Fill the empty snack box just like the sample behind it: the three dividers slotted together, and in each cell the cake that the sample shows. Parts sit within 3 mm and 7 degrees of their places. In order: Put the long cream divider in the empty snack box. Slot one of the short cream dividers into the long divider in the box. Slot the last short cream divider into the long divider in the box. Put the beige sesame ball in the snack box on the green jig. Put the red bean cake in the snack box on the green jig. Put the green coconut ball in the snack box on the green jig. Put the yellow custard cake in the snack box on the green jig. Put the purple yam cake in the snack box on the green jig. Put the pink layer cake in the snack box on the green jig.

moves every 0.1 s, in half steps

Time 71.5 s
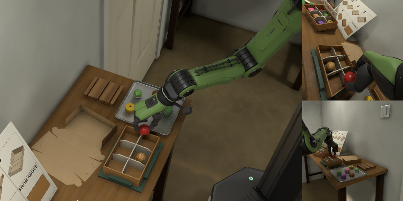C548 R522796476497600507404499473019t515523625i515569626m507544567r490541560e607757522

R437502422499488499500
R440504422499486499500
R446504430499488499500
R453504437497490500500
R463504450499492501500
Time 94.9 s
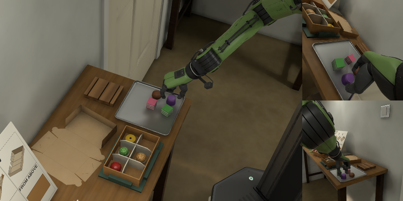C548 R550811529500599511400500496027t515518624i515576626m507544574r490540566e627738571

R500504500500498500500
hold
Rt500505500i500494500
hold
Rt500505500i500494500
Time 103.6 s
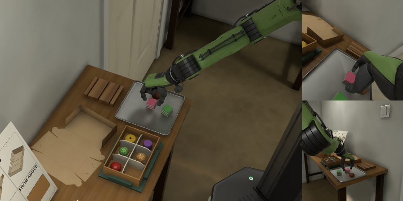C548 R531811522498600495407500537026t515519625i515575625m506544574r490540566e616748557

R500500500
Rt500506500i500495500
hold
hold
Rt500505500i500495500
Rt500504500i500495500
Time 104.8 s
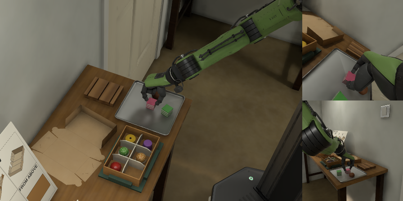C548 R531811522498600495407500537015t515526624i515568625m506544571r490540563e616748557

R500488500
R501468499503502503500i501494499m500500497r500501498
R498446504504506504500
R494430508505510506500
R486430518505518506500
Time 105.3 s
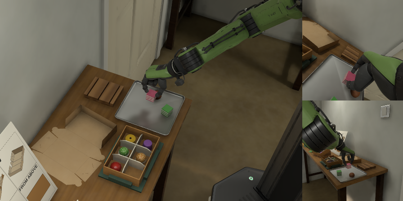C548 R530799524494600498409496542015t515526624i515568625m506544568r490541560e614744561

R477442529507526505500
R473458533506530503500
R475472531504528502500
R479480530504524502500
R485484528503522500500
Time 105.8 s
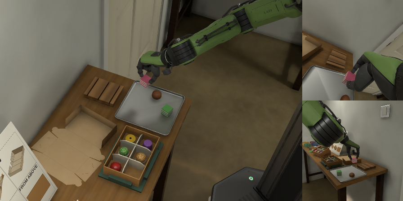C548 R524790532492600503422492563015t515526624i515568625m506544568r490541560e607741562

R486486521501518501500
R488490516501512501500
R492494512501508501500
R497496506
hold
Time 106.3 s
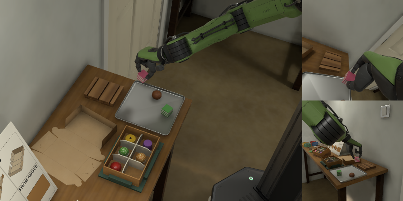C548 R522789535492600505428491569015t515526624i515568625m506544568r490541560e604740561

hold
hold
B500500503
B500500512
B500500526
R500500497 B500500541
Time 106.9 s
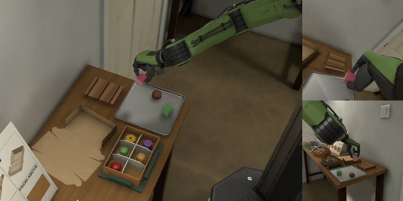C548 R520788528491600504425491565015t515526624i515568625m506544568r490541560e602740558

B500500553
B500500563
R500498497 B500500570
B500500575
B500500576
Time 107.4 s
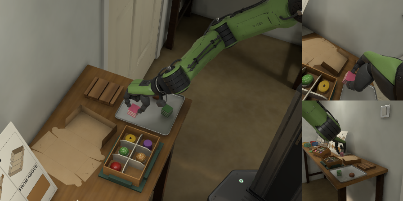C548 R515788489491600502411491545015t515526624i515568625m506544568r490541560e587740540

B500500576
B500500574
B500500568
B500500558
B500500548
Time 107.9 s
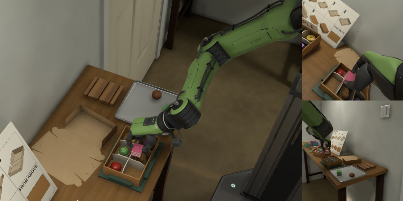C548 R519788450491600500403491522015t515526624i515568625m506544568r490541560e576740516

B500500536
R501500501 B500500522
R500500503 B500500508
hold
hold
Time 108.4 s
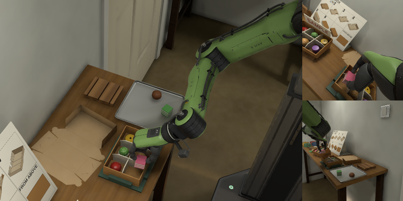C548 R521788442490600499402491516015t515526624i515568625m506544568r490541560e574740509

hold
hold
R496504501499506499500
R490508507499512499500
R487514509499518499500
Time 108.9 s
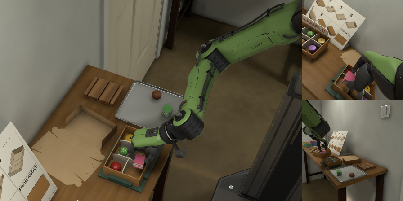C548 R520790443491600499403492522015t515526624i515568625m506544568r490541560e574741508

R485516508497520497500
R485518508497518497500
R488518508497516497500
R493520507499510499500
R496520504499506499500
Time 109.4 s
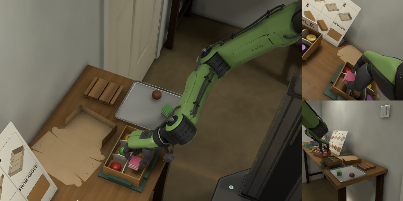C548 R517795445494600498407495535015t515526624i515568625m506544568r490541560e575742505

R497512503
R500502500
R501500499500500500500
hold
R501502501
R499512501497500500500
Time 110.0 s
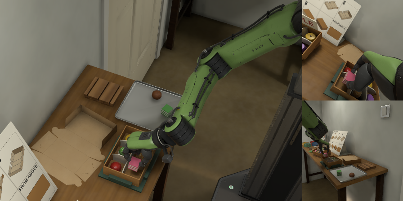C548 R517796445494600497407495536015t515526624i515568625m506544568r490541560e575743504

R500524500496500498500
R501532499497500497500
R500532500497500497500
R500524500497500497500
R500518500
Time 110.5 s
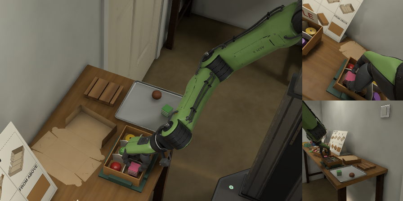C548 R517804445497600495407499536015t515526624i515568625m506544568r490541560e577744503

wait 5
R501500499
hold
hold
hold
R501498499t500503500i500497500
Rt499500500i500499500
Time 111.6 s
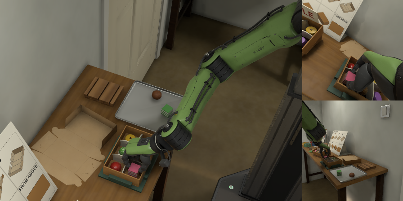C548 R517804445497600494407499536016t515526624i515569626m506544568r490541560e578745503

R500496500t500498500i500501500
Ri500502500
hold
Rt500499500i500501500m500500501r500500501
Rm500500502r500499503
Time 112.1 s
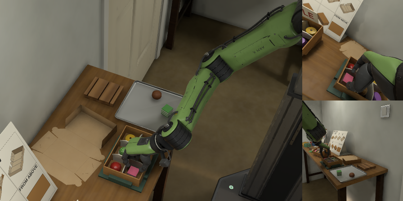C548 R517804445497600495407499536018t515524624i515571626m506544568r490541561e577744503

Rr500499504
R500496500t500496500i500503500m500500502r500499504
R501482499501500501500t500490500i500508500m500500502r500500503
R501464499501500504500m500500502
R503446500504500507500m500500504
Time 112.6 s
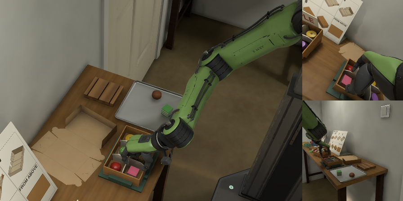C548 R517799444494600495407496536031t515515624i515578626m506544571r490540566e576744504

R506436503505502509500
R514438509507502507500
R522444515505502506500
R527458521504502507500
R527470521
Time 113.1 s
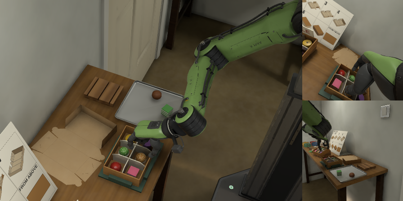C548 R521785448488599499408489537033t515514624i515579626m506544574r490540566e573739510

R525482518503500503500
R518488514
R511494509
R504498502500500500500
hold
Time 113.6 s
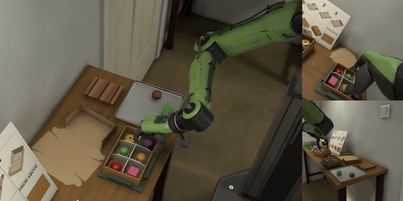C548 R525782451486599500408487537033t515514624i515579626m506544574r490540566e573737514

hold
hold
hold
hold
hold
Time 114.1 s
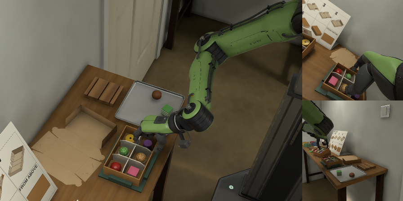C548 R525783451486599500408487537033t515514624i515579626m506544574r490540566e573737514

done
